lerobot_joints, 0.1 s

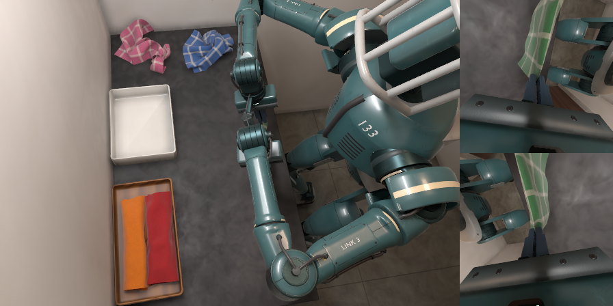R joints 76 49 -77 129 102 -93 -2, 279 -133 149, -30 13 -95, 94 -11 -31, 3. L joints 91 22 -93 113 -73 84 -6, 300 15 151, -30 -6 -95, -95 10 29, 5. Torso joints 325. Camera 511 372 1063, -12 -40 -91, -99 15 6
{"right_j1.pos": 75.6, "right_j2.pos": 48.6, "right_j3.pos": -77.2, "right_j4.pos": 129.0, "right_j5.pos": 102.2, "right_j6.pos": -93.1, "right_j7.pos": -2.1, "right_grip.pos": 2, "left_j1.pos": 90.7, "left_j2.pos": 22.1, "left_j3.pos": -92.7, "left_j4.pos": 112.6, "left_j5.pos": -72.9, "left_j6.pos": 84.0, "left_j7.pos": -6.2, "left_grip.pos": 5, "t1.pos": 324.9}

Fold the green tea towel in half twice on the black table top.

{"right_j1.pos": 75.5, "right_j2.pos": 48.5, "right_j3.pos": -77.2, "right_j4.pos": 128.8, "right_j5.pos": 102.4, "right_j6.pos": -93.3, "right_j7.pos": -2.7, "right_grip.pos": 0, "left_j1.pos": 90.6, "left_j2.pos": 22.3, "left_j3.pos": -92.7, "left_j4.pos": 113.0, "left_j5.pos": -72.7, "left_j6.pos": 83.8, "left_j7.pos": -5.4, "left_grip.pos": 6, "t1.pos": 324.9}
